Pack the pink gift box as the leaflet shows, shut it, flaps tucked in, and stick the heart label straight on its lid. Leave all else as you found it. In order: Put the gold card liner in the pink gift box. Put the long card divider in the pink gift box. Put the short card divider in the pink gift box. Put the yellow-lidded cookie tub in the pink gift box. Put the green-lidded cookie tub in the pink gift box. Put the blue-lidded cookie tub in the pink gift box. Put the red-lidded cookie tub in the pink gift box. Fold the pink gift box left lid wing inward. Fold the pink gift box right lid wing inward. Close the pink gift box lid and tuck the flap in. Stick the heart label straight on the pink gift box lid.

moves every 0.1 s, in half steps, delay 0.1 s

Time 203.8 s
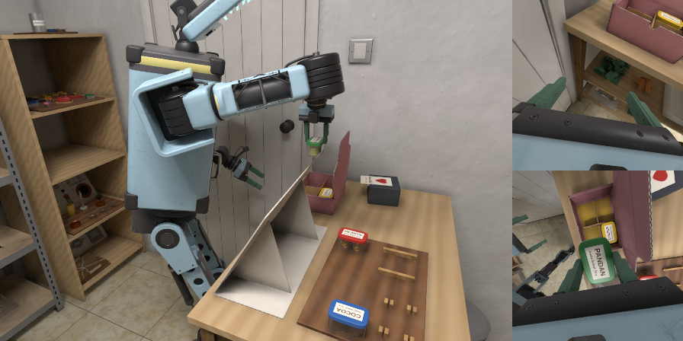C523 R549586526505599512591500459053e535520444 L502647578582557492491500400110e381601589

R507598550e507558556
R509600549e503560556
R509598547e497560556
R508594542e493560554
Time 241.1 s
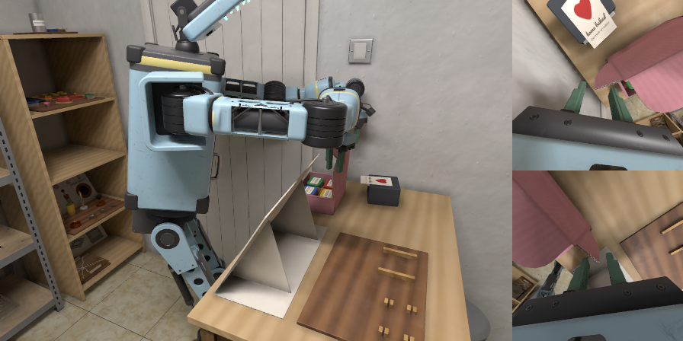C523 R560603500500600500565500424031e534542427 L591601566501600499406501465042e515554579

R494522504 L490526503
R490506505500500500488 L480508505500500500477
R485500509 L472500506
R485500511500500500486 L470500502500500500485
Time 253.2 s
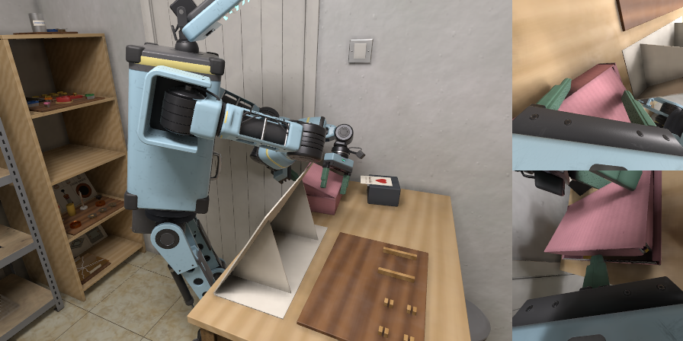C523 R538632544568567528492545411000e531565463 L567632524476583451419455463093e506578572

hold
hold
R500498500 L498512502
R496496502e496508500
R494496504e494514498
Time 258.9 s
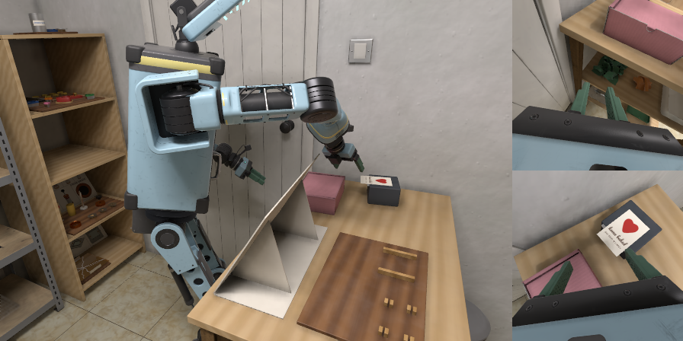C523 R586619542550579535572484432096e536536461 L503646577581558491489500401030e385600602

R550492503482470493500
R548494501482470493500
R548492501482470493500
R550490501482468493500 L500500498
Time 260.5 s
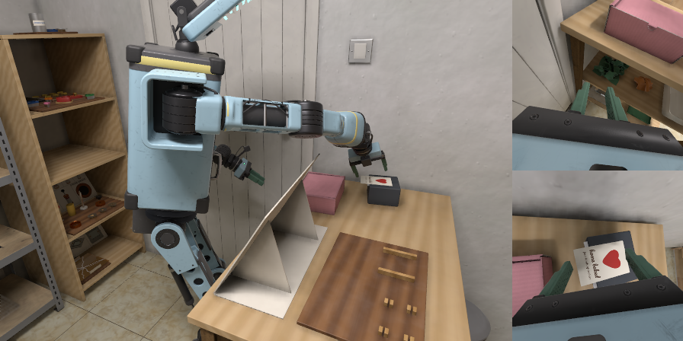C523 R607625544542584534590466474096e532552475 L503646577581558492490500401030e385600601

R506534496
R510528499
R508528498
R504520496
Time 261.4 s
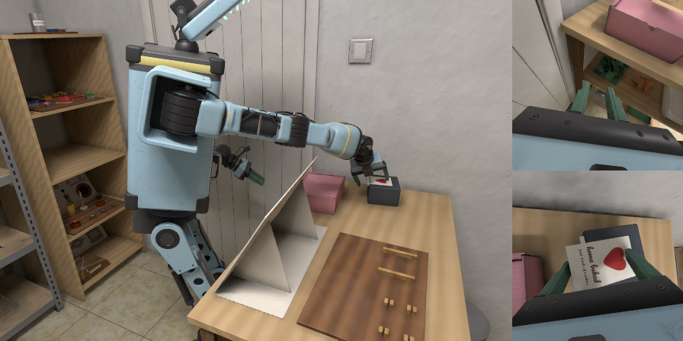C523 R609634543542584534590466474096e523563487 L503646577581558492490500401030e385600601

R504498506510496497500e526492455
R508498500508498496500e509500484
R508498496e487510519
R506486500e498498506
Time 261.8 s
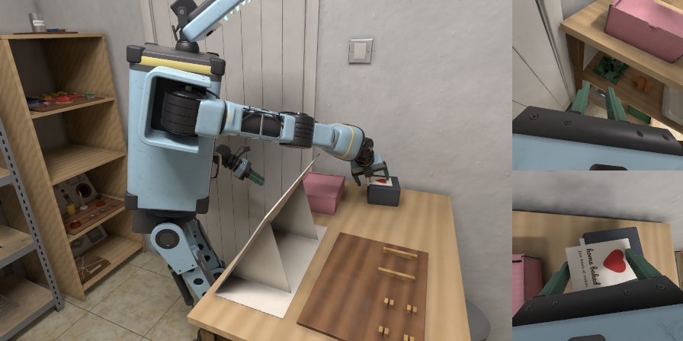C523 R610634544543582539590465474096e526563482 L503646577581558492490500401030e385600601

R502482500500500502500e519482475
R504474496e524476469
R506472496e517476477
R506472496e511480485
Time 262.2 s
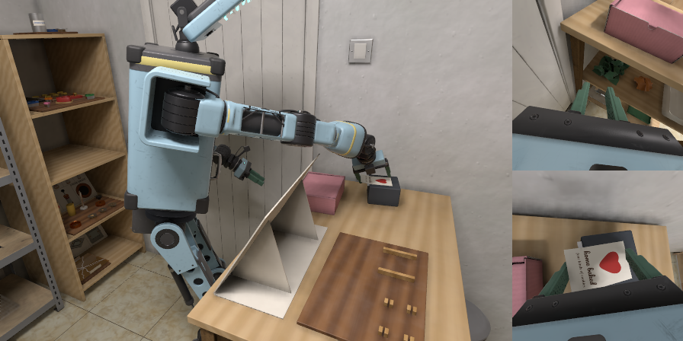C523 R611630544542582539590466474097e528560480 L503646577581558492490500401030e385600601

R504478498
R510478499
R510488497500500500460
R502496500500500500460
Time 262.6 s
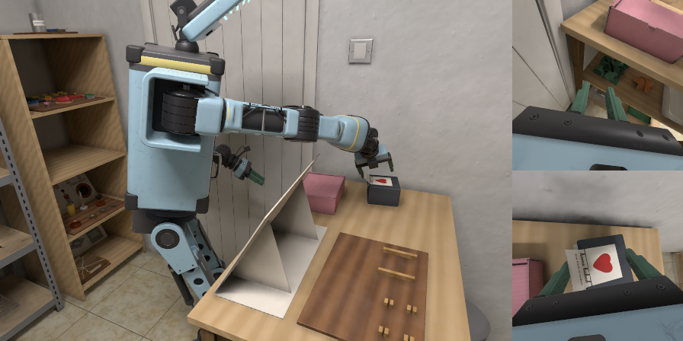C523 R612625543543582539590466474096e529557479 L503646577581558492490500401030e385600601

R492500504500500500460
R486504505500500500460
R484504505500500500460
R484504505500500500460
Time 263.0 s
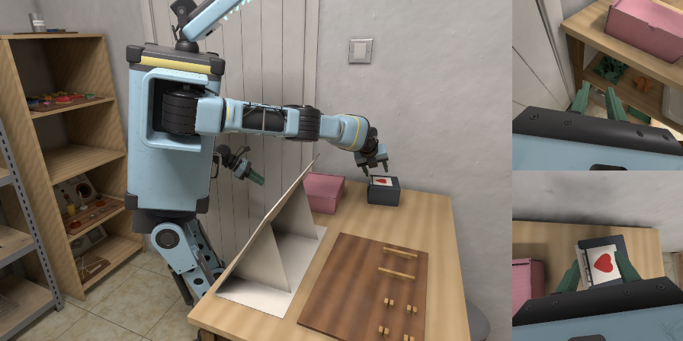C523 R611624544542582539590466474053e530556477 L503646577581558492490500401030e385600601

R486504503500498500462
R486504503
R484504505
R494506502
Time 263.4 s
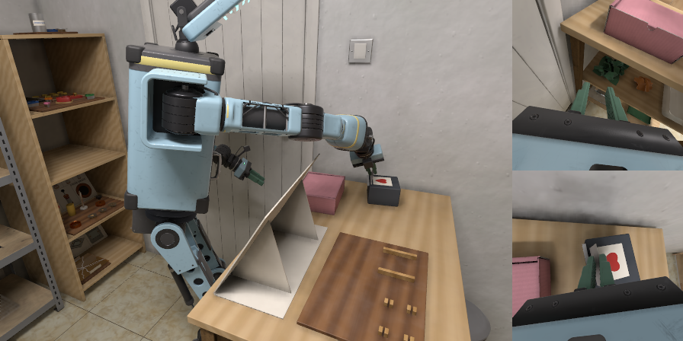C523 R607625545541582539591467474005e532554473 L503646577581558492490500401030e385600601

R490510505
R488508503
hold
hold
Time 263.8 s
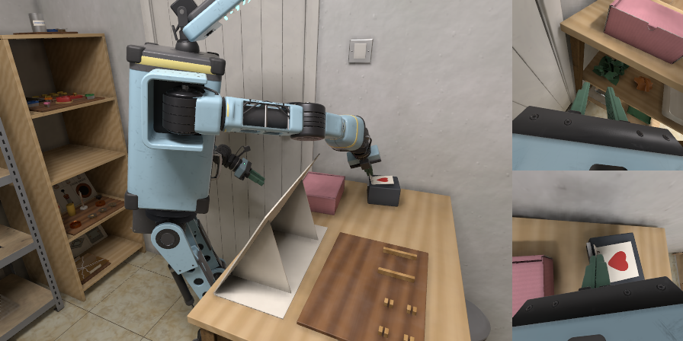C523 R606626545543582539590465474000e533553472 L503646577581558492490500401030e385600601

R500498502
hold
hold
hold
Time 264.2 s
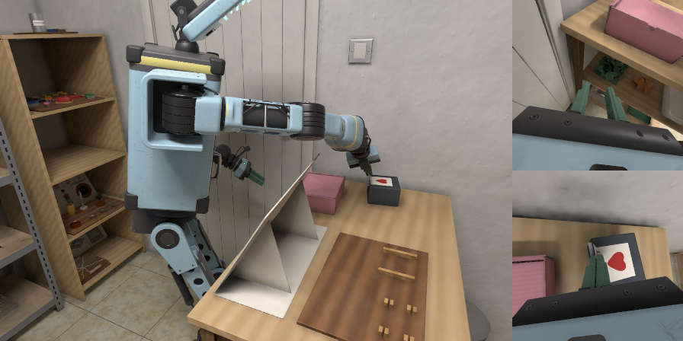C523 R605626545542582539590466474000e533553472 L503646577581558492490500401030e385600601

hold
R504486498
R508472498
R510462497e506472494
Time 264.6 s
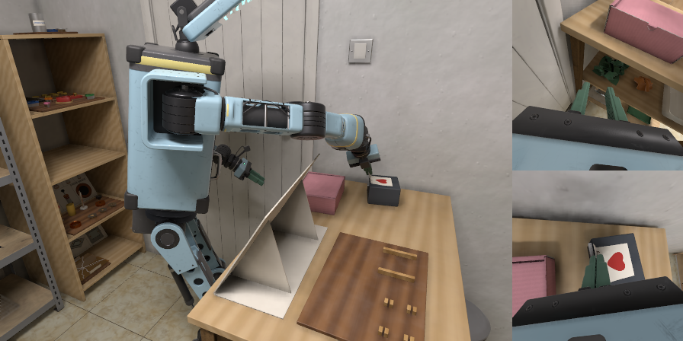C523 R606624545542582539590466474000e533553471 L503646577581558492490500401030e385600601

R508460496e506470494
R512448495e506468492
R514436495
R506428496500502496500
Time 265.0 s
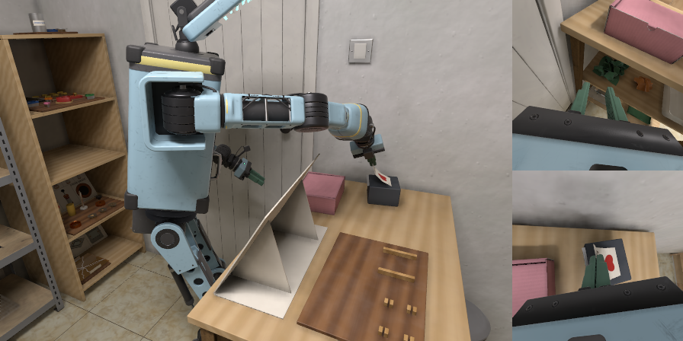C523 R608616545542582539590466474000e534546470 L503646577581558492490500401030e385600601

R492426500498502492500
R468440502495502486500
R446462503493504482500e501426476
R428476502493506480500e497434482
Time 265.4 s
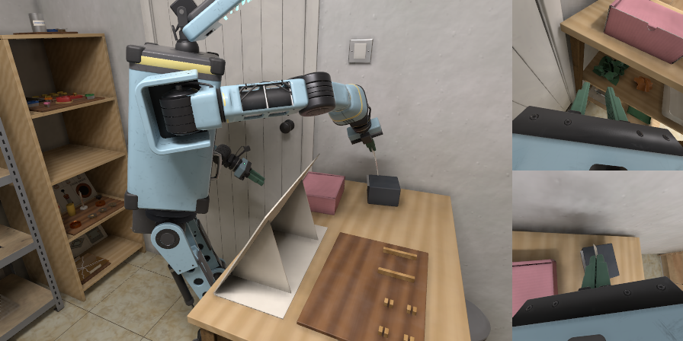C523 R606601544548579537587459474000e535533465 L503646577581558492490500401030e385600601

R414484503491506477500
R404496505491506477500
R400514503495506484500
R400524501497504488500e497496512
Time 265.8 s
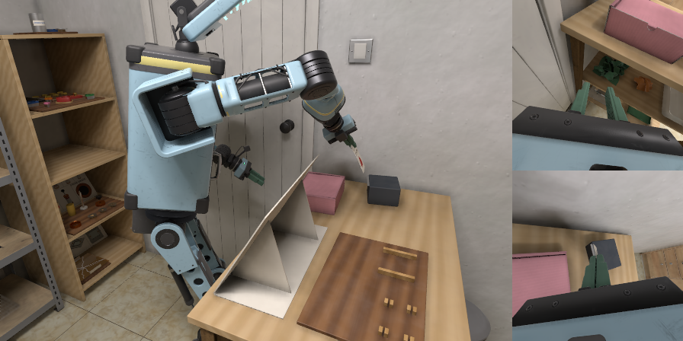C523 R588597545563572530578443473000e534521463 L503646577581558492490500401030e385600601

R402530499497502490500e497502522
R402530499495504490500e494508532
R404522499493506484500e489512547
R420512500495504482500e487510549
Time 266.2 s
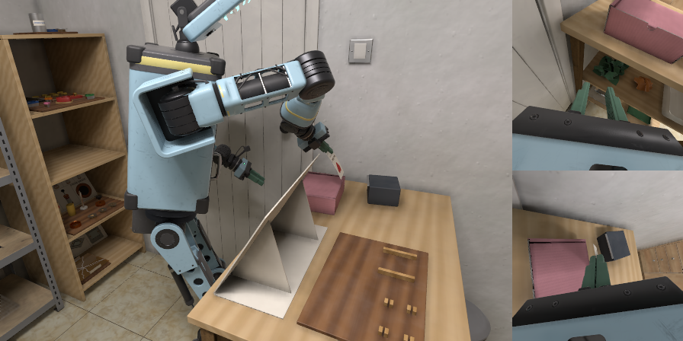C523 R564603544571566525570434473000e534521467 L503646577581558492490500401030e385600601

R460506500
R490502499498502498500
hold
hold
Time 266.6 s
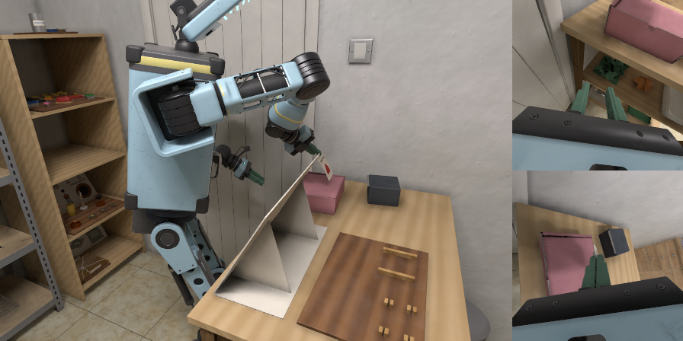C523 R556604544576561523565429473000e532522474 L503646577581558492490500401030e385600601

R501524490
R501546480500502500500
R501548482
R496536496
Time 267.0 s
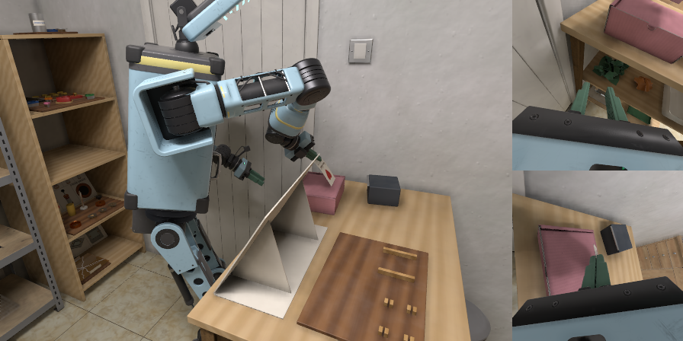C523 R556611542576561522565429473000e533526473 L503646577581558492490500401030e385600601

R486530505
R475528511e499532512
R475530511e500544506
R475534509e500548508
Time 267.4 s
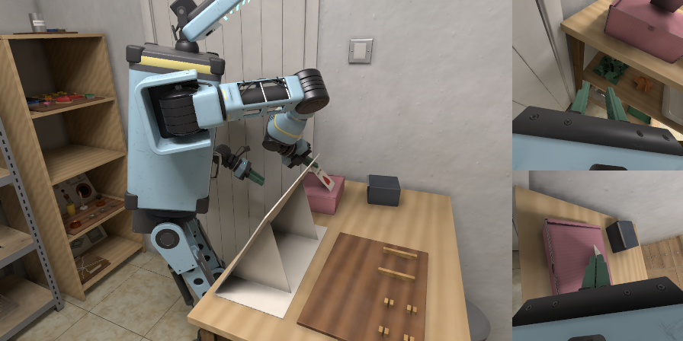C523 R552617543576561522565429473000e533533475 L503646577581558492490500401030e385600601

R480534507e498548504
R484536507e498552498
R490530505e496540498
R494528502
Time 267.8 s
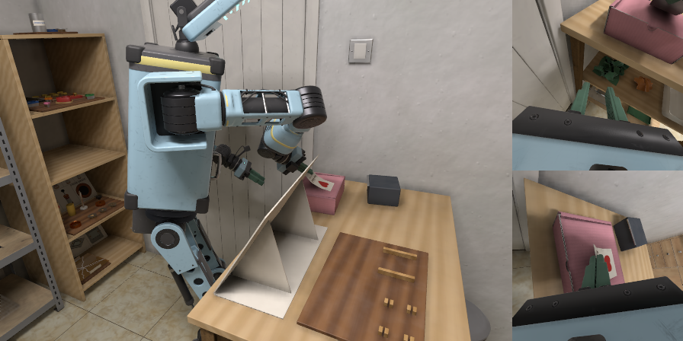C523 R548625544576561522565429473000e532544476 L503646577581558492490500401030e385600601

R496522502
R498520502
R500512500
hold
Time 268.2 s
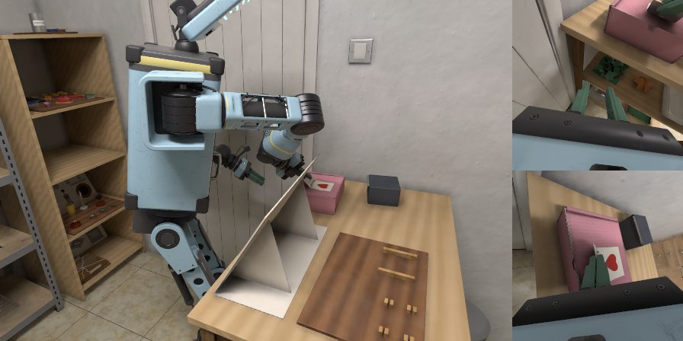C523 R548629545576561522565429473000e532549477 L503646577581558492490500401030e385600601

hold
hold
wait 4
R498498498500500500514
hold
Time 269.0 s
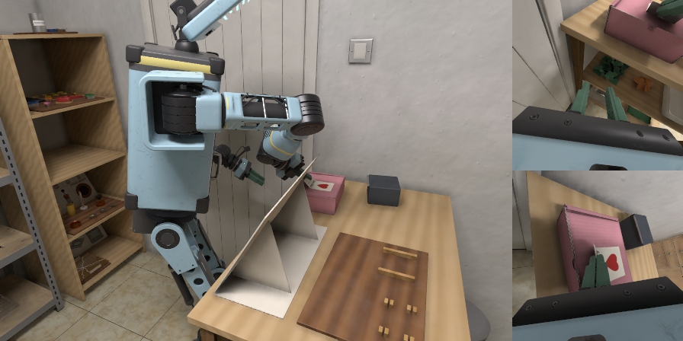C523 R548630545576561522565429473000e532549476 L503646577581558492490500401030e385600601

R500500500
hold
R492494498
R476482493
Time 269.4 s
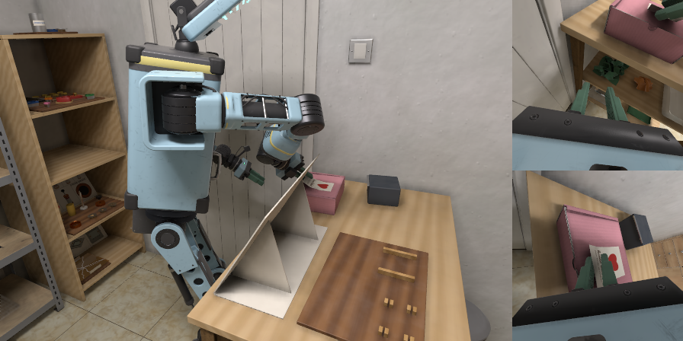C523 R548629545576561522565429473014e532549476 L503646577581558492490500401030e385600601

R474470491
R484462493e504472498
R506474498
R534502502
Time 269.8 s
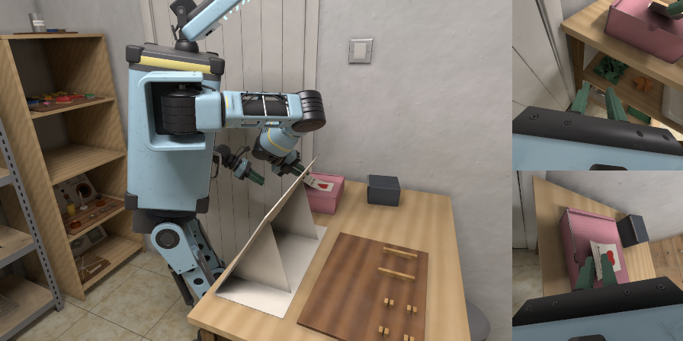C523 R543624543576561522565429473014e532545475 L503646577581558492490500401030e385600601

R540522502
R520532501
R504536500
R500536500
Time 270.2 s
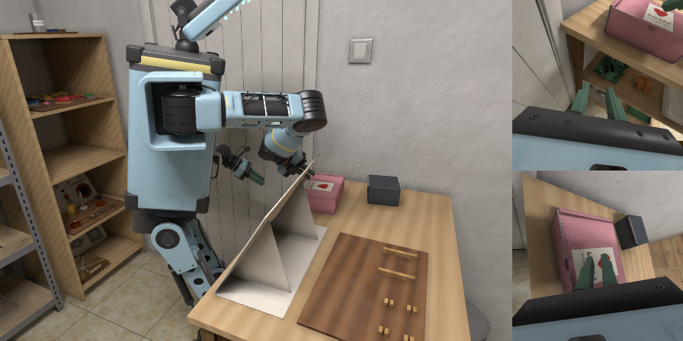C523 R549627543576561522565429473014e533547474 L503646577581558492490500401030e385600601

R500528500
R500514500
R500504500e503514490
R500488500e505508482
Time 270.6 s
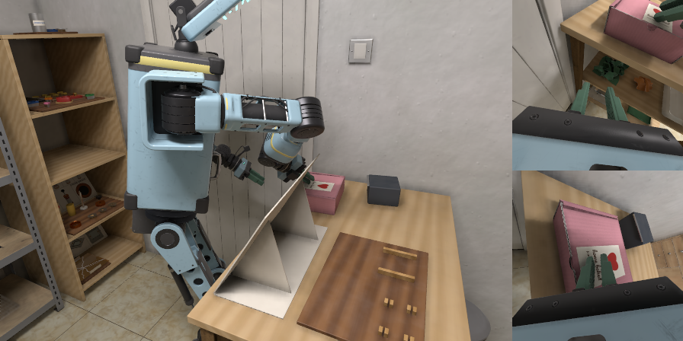C523 R549631543577560522564429472012e532551475 L503646577581558492490500401030e385600601

R516482493
R549486479
R555504475
R529520488
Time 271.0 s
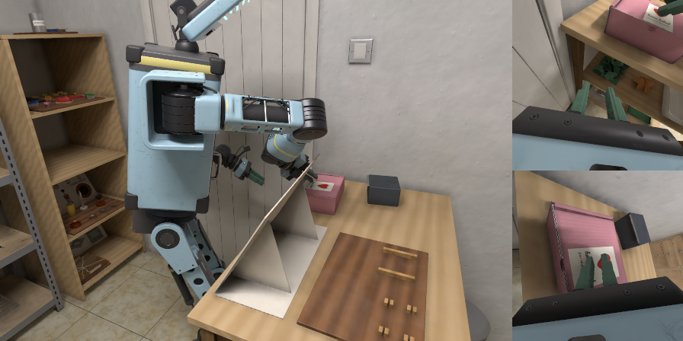C523 R554629541576561522565429473014e534550469 L503646577581558492490500401030e385600601

R506522498
hold
R498504500
R498488500e504484502
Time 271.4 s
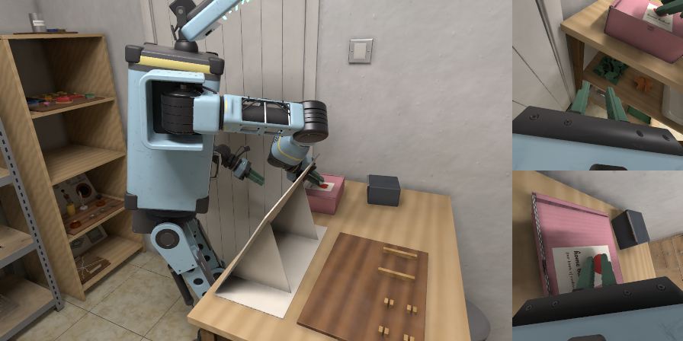C523 R558631540576560522564429473013e534552468 L503646577581558492490500401030e385600601

R514482495
R543486482
R549504479
R527522489
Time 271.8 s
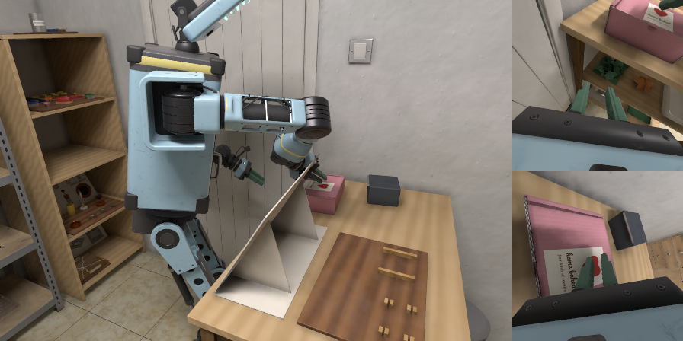C523 R562628538576561522565429473014e535549465 L503646577581558492490500401030e385600601

R506524498
hold
R498512500
hold
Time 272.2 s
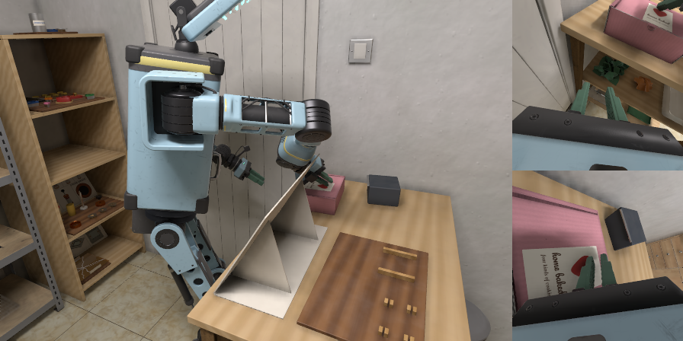C523 R565631536576560522564429473012e535550464 L503646577581558492490500401030e385600601

hold
R498492500e502486502
R494470500500500502540
R474444493500500502540
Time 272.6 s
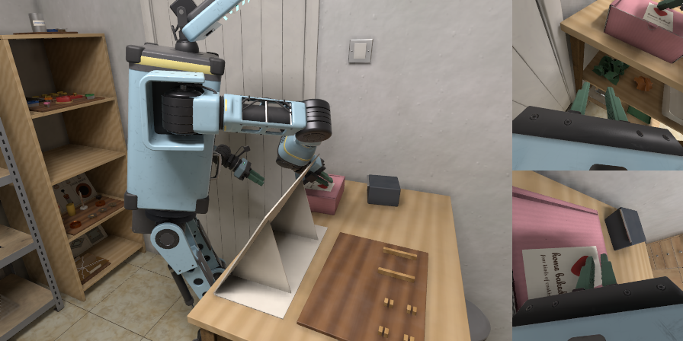C523 R565630536576561522565429473014e535549464 L503647577581558492490500401030e385600601

R453428481500500502540
R435428474500500500540e505448482
R428432470500500500530e503452488
R426436470e501458490
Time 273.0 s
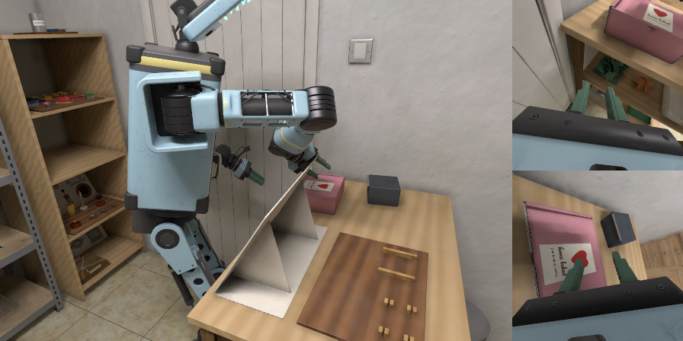C523 R558618534576561523565430473052e536540460 L503646577581558492490500401030e385600601

R430440470e498466494
R455462482
R484488493
hold
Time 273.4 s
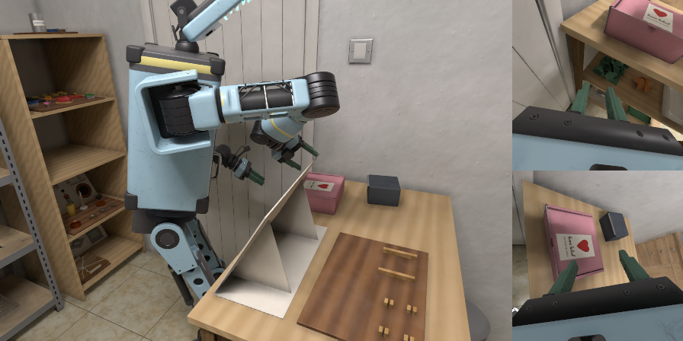C523 R542604527576561523566430473075e537532458 L503646577581558492490500401030e385600601

hold
hold
hold
hold
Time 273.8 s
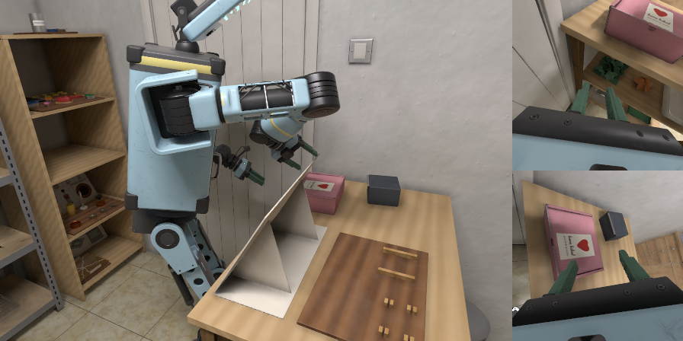C523 R542604527576561523565429473075e537532458 L503646577581558492490500401030e385600601

hold
hold
hold
hold
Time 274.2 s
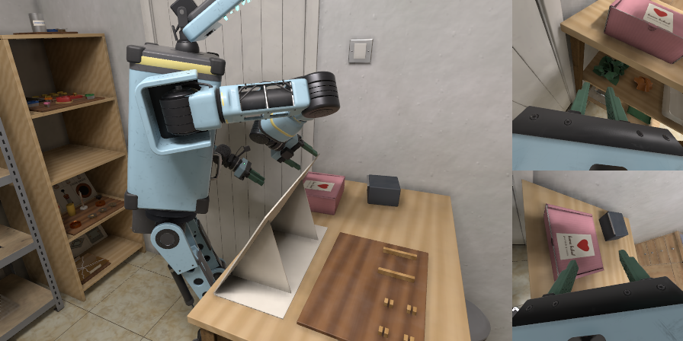C523 R542604527576561523565429473075e537532458 L503646577581558492490500401030e385600601

hold
hold
hold
hold
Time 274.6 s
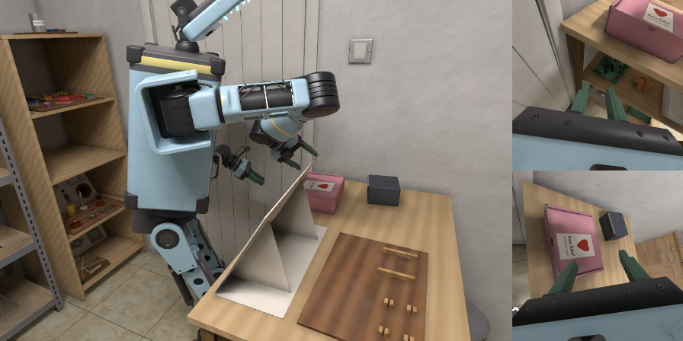C523 R542604527576561523565429473075e537532458 L503646577581558492490500401030e385600601

done
